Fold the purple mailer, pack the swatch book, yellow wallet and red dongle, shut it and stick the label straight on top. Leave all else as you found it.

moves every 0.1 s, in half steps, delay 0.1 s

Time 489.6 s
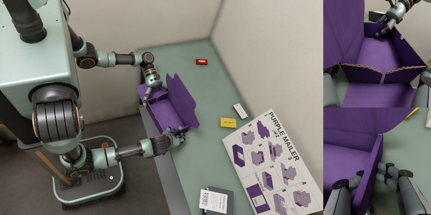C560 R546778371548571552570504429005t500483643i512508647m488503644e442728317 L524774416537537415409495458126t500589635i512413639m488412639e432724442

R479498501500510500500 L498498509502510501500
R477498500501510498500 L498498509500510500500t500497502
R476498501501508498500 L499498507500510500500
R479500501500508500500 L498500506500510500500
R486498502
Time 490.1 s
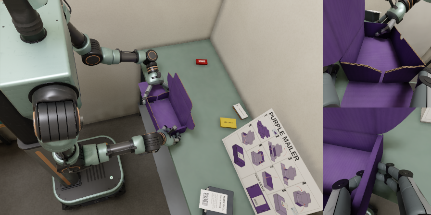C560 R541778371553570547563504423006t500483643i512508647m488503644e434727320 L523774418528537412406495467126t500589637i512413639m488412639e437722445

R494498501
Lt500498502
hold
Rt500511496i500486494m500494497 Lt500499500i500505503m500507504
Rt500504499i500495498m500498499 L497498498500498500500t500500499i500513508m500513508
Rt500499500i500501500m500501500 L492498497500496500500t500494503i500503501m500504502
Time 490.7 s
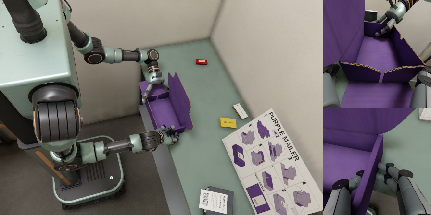C560 R539778371554571546561504421006t500483643i512508647m488503644e432727322 L523774419526537411405495470126t500589637i512413639m488413639e439721446

Rt500498500i500502500m500502500 L490498497500494500500t500492505i500501500m500502500
Rt500497500i500503500m500503500 L490496500t500492505i500499499m500500499
Rt500496500i500503500m500503500 L490498500500496500500
Rt500487501i500518499m500519501 L491498498500496500500
Rt500489501i500521498m500520501 Lt500497502i500501501m500501501
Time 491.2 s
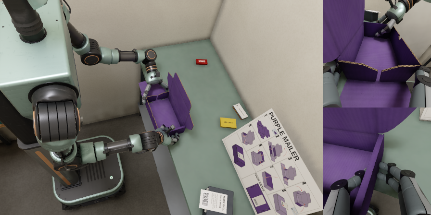C560 R539778371554571546562504421014t500479644i512512648m488507644e432727321 L521774419529537412406495467126t500582641i512419642m488420643e435723445

Rt500494501i500514499m500516502 Lt500497502i500502501m500502501
Rt500501501i500505500m500508501 Lt500496503i500503502m500503502
Rt500502501i500499501 Lt500497501
R497496500i500498500 Lt500497501i500503501m500503501
R496492502 Lt500496502i500504502m500503502
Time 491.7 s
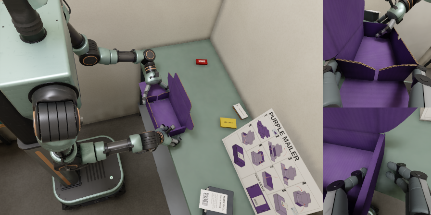C560 R539778371554571546562504421040t500471645i512529647m488527646e432727321 L521774419530537412406494466126t500579643i512420643m488422644e434723445

R493486505m500501500
R492478507 Lm500502501
R492460501 Lt500496502i500504502m500504502
R488444496 Lt500495502
R488430493
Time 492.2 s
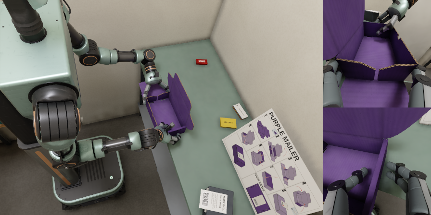C560 R538773372554571546562504421039t500471646i512528646m488528646e430726323 L521774419530537412406495466126t500578643i512421644m488423645e434723445

R490430497500494497500 L497498500
R488452521501464493500 L498498509
R487476548502430488500 L498498516500502500500t500495502i500505502m500505502
R488488560501412486500 L498498522t500493503i500507503m500507503
R490488561501408486500 L498500522500502500500t500492503m500508503
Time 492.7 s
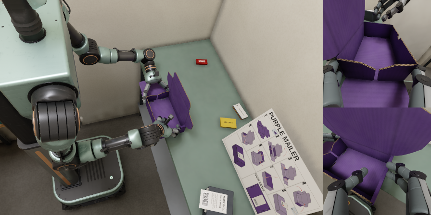C560 R535759377543568559580501440039t500471646i512528646m488528646e433727321 L520774421529537412406495467126t500577644i512422644m488423645e434723446

R489488565504408485500 L498498522500504500500t500491504i500507503m500508503
R489488565504408485500 L497498523t500490504i500507503m500508503
R488488567502408484500 L497498523500502500500t500489504i500508503m500509503
R489486562501416486500 L497498520500502500500t500488505i500509504
R492488539502446491500 L497498513500502500500t500487505m500510504
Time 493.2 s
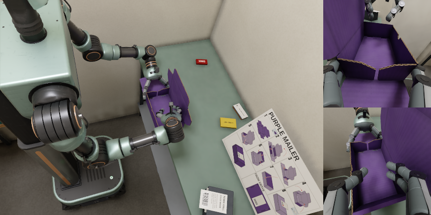C560 R531756392498564577599489511039t500471646i512528646m488528646e459726326 L520774426527537411405495469126t500577644i512423644m488424645e437721450

R494494513 Lt500486505i500510504m500511504
R496498499500496500500
Lt500484505i500512504m500512504
Lt500483506i500513505m500514505
hold
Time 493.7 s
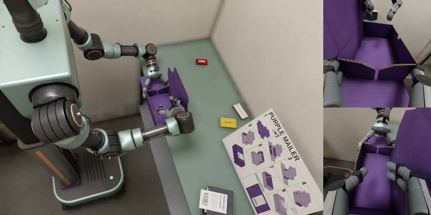C560 R529755400477564573589484543039t500471646i512528646m488528646e467723332 L520774428526537411405495470126t500576644i512423645m488424645e437720452

Lt500486505i500510504m500512504
R500500497 Lt500488504i500509503m500510503
R501500496 Lt500489504i500507503m500509503
Lt500490504m500508503
Lt500493503i500504502m500505502
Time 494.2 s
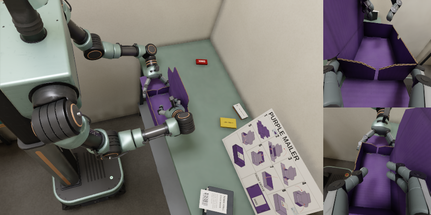C560 R530755399477564573589484542039t500471646i512528646m488528646e468723332 L520774428526537411405495470126t500576644i512423645m488425645e437720452

Lt500495503i500503502m500504502
Li500504502
R501506498497500498500 Lt500497501i500503501m500503501
R507520495492496497500 L498500496t500499500i500501500m500501500
R507520495491496498500 Lt500501500i500499499m500499499
R502510497494498498500 L498500499t500502499i500498498m500497498
R498502499 L497498508t500503498i500497498m500496498
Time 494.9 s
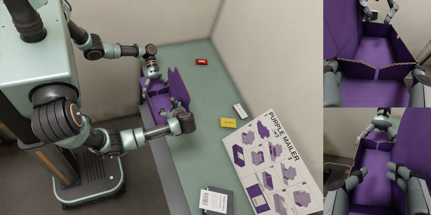C560 R531759399476568569588485545039t500471646i512528646m488528646e469723333 L520774428526537411405495470126t500579643i512421643m488423644e437720451

L492492519t500509494i500492495m500492495
L486488530t500512491i500488492m500488492
L481484536503500500500t500509493i500492494m500491494
L477478538513502500500i500496497
L472466539526502500500t500502499
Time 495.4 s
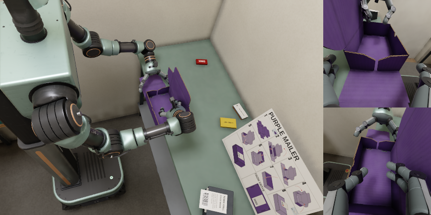C560 R531759399477568569588485545039t500471646i512528646m488528646e469723333 L517772435526539412405495470126t500590635i512411636m488411637e435720455

L466456539536502500500
L461450536543502501500
L469460526534500502500
L486480512516500500500t500499500
hold
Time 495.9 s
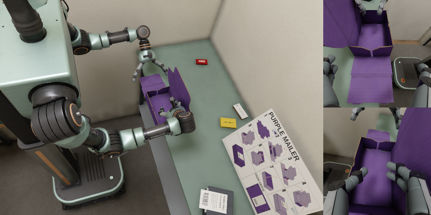C560 R531759399477568569588485545039t500471646i512528646m488528646e469723333 L509763445525564428405504470126t500592635i512410636m488411637e421722459

L501498498
hold
hold
hold
R494496498 L497496498
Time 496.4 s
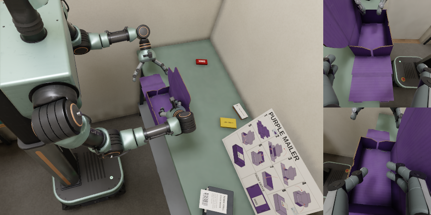C560 R531759399477568569588485545039t500471646i512528646m488528646e469723333 L510763445525564427404504471126t500591635i512410636m488411637e420722459

hold
hold
hold
R503528500500496500500 L498510493503490490500t500494505i500507506m500508506
R506556502500492500500 L494522488506478479500t500491507i500510508m500512508
R502566504498494499500 L490524487508474473500t500490507i500512508m500512508
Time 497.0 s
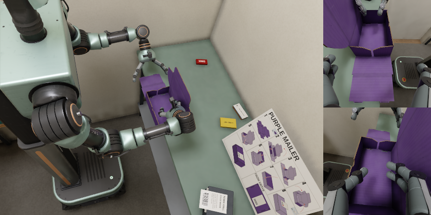C560 R531761399476568569588485546039t500471646i512528646m488528646e469723333 L510763444529564429405507468126t500590636i512411637m488412637e418723459

R499562504 L489518491508474471500t500489507i500514507m500513506
R495552503 L488510496508474473500t500489505i500514504m500513503
R497544500 L487504497507474475500t500491503i500512502m500512502
R498540499 L483496499508472473500t500492501i500512500m500513500
R500534500 L479488504510472475500t500495500i500512500m500512500
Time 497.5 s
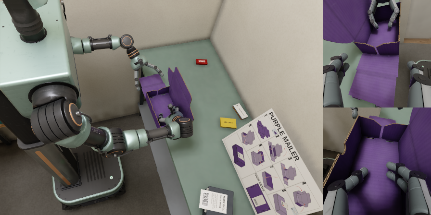C560 R531777400474569568586485548039t500471646i512528646m488528646e473721334 L508768443559558444420531448125t500573645i512431647m488432647e397724453

R500526497 L475482506510472475500t500495500i500512500m500511500
L477482510509474476500t500490500i500512500m500512500
Rt500499501 L477480513507474478500t500490500i500512500m500512500
R500524497 L475476516508474481500t500490500i500512500m500512500
Rt500499501 L473480514507478482500t500491500i500512500m500512500
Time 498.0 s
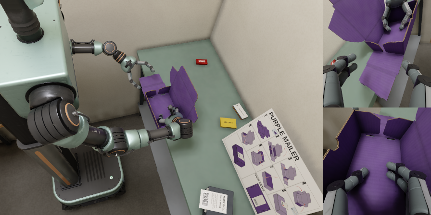C560 R531779400473569568586486549039t500472645i512528646m488528646e475720334 L501763445582546466445552435094t500561646i512449646m488450647e378720448

L476488514506482487500t500491500i500512500m500512500
Rt500498501 L478496515505484491500t500490500i500505500m500505500
L478502515505486491500t500490500i500505500m500505500
Rt500498502m500500501 L480514515502492494500t500490500i500503500
L483526515501496498500t500490500
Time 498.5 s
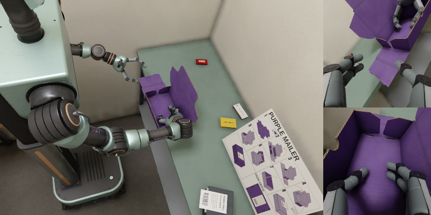C560 R531779400473569568586486548039t500472645i512528646m488528646e475720334 L494760450592536483463561430067t500547646i512462647m488463647e367714445

L486532517501496498500t500500499
L486536517501496498500t500494499i500507499m500506499
Rt500497501 L488536518t500497500i500501500m500501500
Rm500501500 L489540520502498501500t500492499i500505499m500505499
L495556516t500498500i500497500m500497500
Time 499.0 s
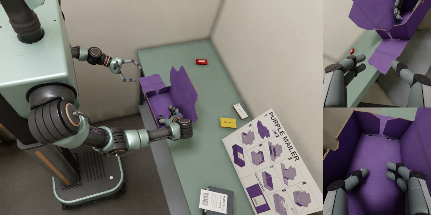C560 R531779400473569568586486548039t500472645i512528646m488527647e475720334 L489767454593534487467562429054t500539645i512468646m488468646e366713446

Rt500497502 L504568511500498500500
L518556512i500497501
L532538515
L545514518
L551500520499500502500
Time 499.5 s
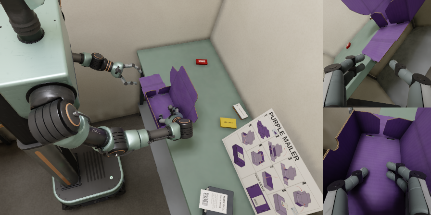C560 R531779400473569568586486548039t500472645i512528646m488528647e475720334 L491782458593534488468563429053t500535645i512465647m488466646e374718444

Rm500501500 L540486514492496504500
L527476508483494505500
L514472501478492505500
Rt500496502m500502501 L511472496475490506500
L510476490474490507500
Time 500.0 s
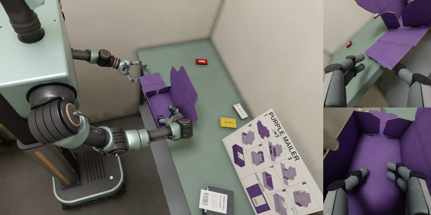C560 R531779400473569568586486548039t500472645i512528646m488528647e475720334 L499778461593535488469554422053t500536645i512465647m488466646e379720446

L511480486474490507500
Rm500501500 L512484484474490507500
L515484481471490508500
L517484478471490508500t500500501
Rm500500499 L517484478473490509500
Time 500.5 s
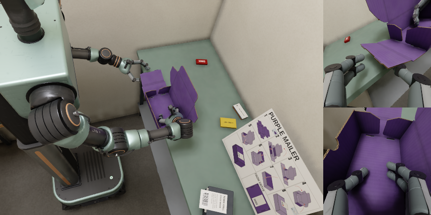C560 R531779400473569568586486548039t500472646i512528646m488529647e475720334 L501772457591538487474532409053t500536645i512465647m488466646e378720445

Rm500499499 L520480475474492510500
Rm500499500 L522478472474492510500
R498526499498500496500t500495501 L524478470474492510500
L525478469477494510500
L530476465483496509500
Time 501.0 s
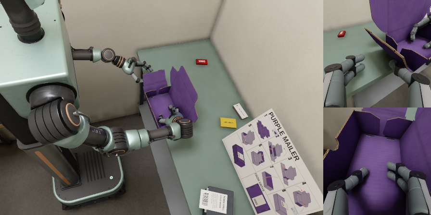C560 R531779400473569568586486548039t500472646i512528646m488528646e475720334 L505768451589542485479510403053t500535646i512465647m488466646e380722440

L534476463487496510500
L536474462487496510500t500501499
L534476463485496509500
Rt500497502 L532482467481494508500
L531492471478492511500t500502500
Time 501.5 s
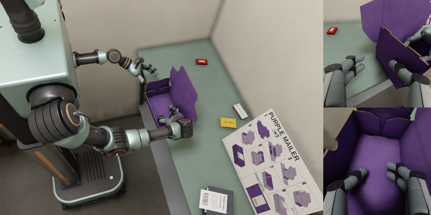C560 R532779400473569567586486548040t500470645i512528646m488527646e475720335 L513760441586547482484492402052t500535645i512465647m488466646e388725429

L530508472477492513500
L531526474478494515500t500504501
L532542477483498518500t500505501
L531552481492500519500t500505501
L523550490503504518500t500504501
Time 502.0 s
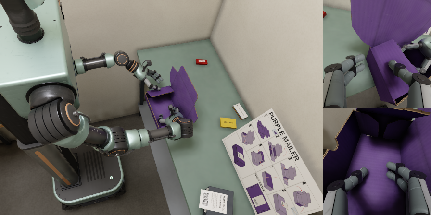C560 R531779400473569567586486549040t500471645i512528646m488528647e475720335 L520763433581553477491472404052t500534645i512465647m488466646e398726423

L516540500510508516500
Rt500497502 L506528502508506512500
hold
Lt500498501
Lt500498500
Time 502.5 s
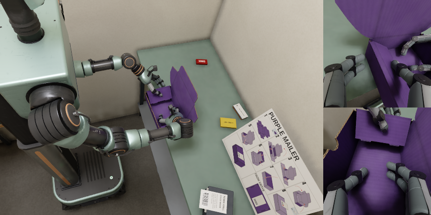C560 R531779400473569567586486549040t500471646i512528646m488528647e475720335 L523771432574563476491474404056t500539646i512465647m488466646e405727422

Lt500497500
Lt500499500i500501500
L503504502493496505500i500505500m500505501
L502506501483488512500
L502506501478480515500t500500499i500505499m500505500
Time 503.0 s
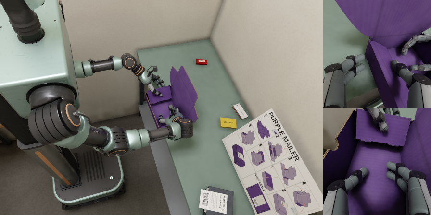C560 R531779400473569567586487549039t500471646i512528646m488528647e475720335 L523772432573564476492472404055t500538646i512467647m488466646e405727423

L502506501476478517500i500505500m500506500
Rt500497501 L503506500475480518500i500505500m500506500
L504506501472480519500i500505500m500505500
L503506502475480518500i500505500m500506500
L502506501476480517500t500500501i500505500m500506500
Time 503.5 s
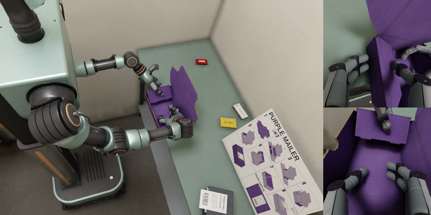C560 R531779400473569567586487549040t500471646i512528646m488528647e475720335 L523773432568569473515452414048t500539645i512474647m488475647e408727424

L503506502483486512500i500505500m500505500
L502508504491492505500i500505500m500502500
L502512504498496503500t500499500i500505500m500500499
L502514501t500500499i500505500
L503512502i500505500
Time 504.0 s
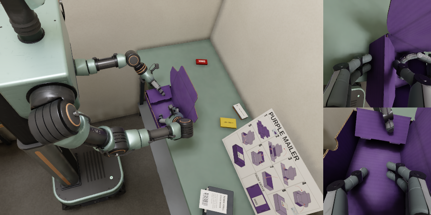C560 R531779400473569567586486549040t500471645i512528646m488528647e475720335 L522774432564571471529443423045t500542646i512481647m488479647e410728425

L502514504i500505500
Lt500499500i500505500
L502506501t500499500i500505500
Li500505500m500499500
Li500505500
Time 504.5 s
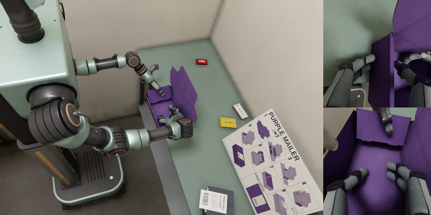C560 R531779400473569567586486549040t500471645i512528646m488528647e475720335 L522776433564571472529443423043t500544645i512488647m488479646e410728426

Rm500501500 Li500505500
R497522498 L504502501t500498500i500501499
R498516499t500498501 L503498502t500492500i500504498m500504499
R501512508500502497500 L508496509506502502500t500486499i500508496m500508498
R505512519 L512498520513502503500t500484499i500509496m500509498
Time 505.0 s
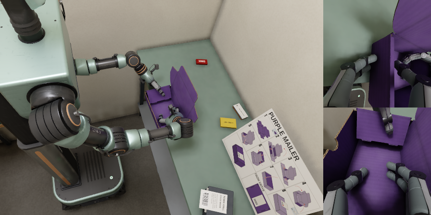C560 R532779400473569567586487549040t500471645i512528646m488528646e475720335 L522776433564572472529443423040t500543645i512492646m488480646e410728426

R508512529501502496500 L514498527519500502500
R507512533501504496500t500500501 L515500532522500502500t500487498i500512496m500507499
R507512536m500499500 L515500532520500501500t500489498i500513496m500506499
R508512537 L515500532520500501500t500490498i500513496m500506499
R508512537500504497500t500501501 L515500532520500501500t500491498i500513496m500505499
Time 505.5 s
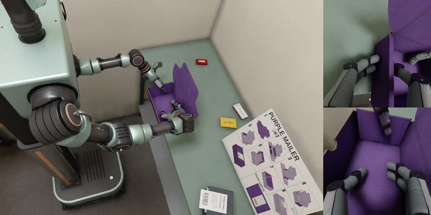C560 R534778408474569568587486547041t500469646i512528646m488528646e478718339 L526776441562577484530458414020t500531645i512498645m488491644e414728426

R507512536t500501501 L515500532520498498500t500491498m500505499
R507512533501504496500t500501501 L513502531519498495500t500495499i500508497m500501501
R507512533501504496500t500501501 L512502533521500493500t500493499i500509496m500501501
R507512536 L512504533521500493500t500492499i500510495m500502500
R508512537500504497500 L512506533519498495500t500491498i500511495
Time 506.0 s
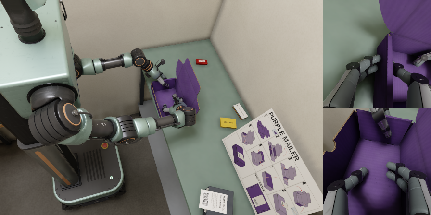C560 R537778416476569568588486545040t500471646i512528646m488527646e483714344 L530776449565576499529474408016t500530644i512500646m488494644e416727427

R507514533t500501500 L510508526518498497500
R504514527m500501500 L506512515514500498500t500489498m500503499
R502516514t500501500 L501516506510500503500i500512494
L497518500509500505500
R499516502500502497500 L497522498509500505500
